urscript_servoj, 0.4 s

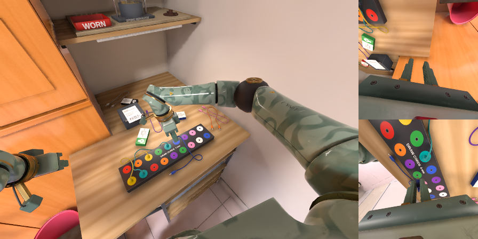R joints 83 20 -94 82 -138 121 -67, 466 -129 108, -20 -23 -95, 98 -4 -20, 11. L joints 46 62 -51 132 75 -100 91, 449 272 171, 50 0 -87, 0 100 0, 26. Torso joints 353. Base. Head -20 47. Camera 136 -28 590, 64 -24 -73, -34 -94 0
servoj([1.4463, 0.3457, -1.6333, 1.4233, -2.4142, 2.1050, -1.1699]) # right
rq_move(230) # right
servoj([0.8094, 1.0866, -0.8891, 2.3004, 1.3045, -1.7535, 1.5825]) # left
rq_move(195) # left
set_torso([0.353])
set_base([0.000, 0.000, 0.0000])
set_head([-0.3509, 0.8161])

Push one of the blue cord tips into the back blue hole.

servoj([1.4991, 0.1208, -1.8541, 1.1351, -2.4953, 2.1657, -1.0284]) # right
rq_move(255) # right
servoj([0.8057, 1.0863, -0.8897, 2.2980, 1.2997, -1.7478, 1.5788]) # left
set_torso([0.354])
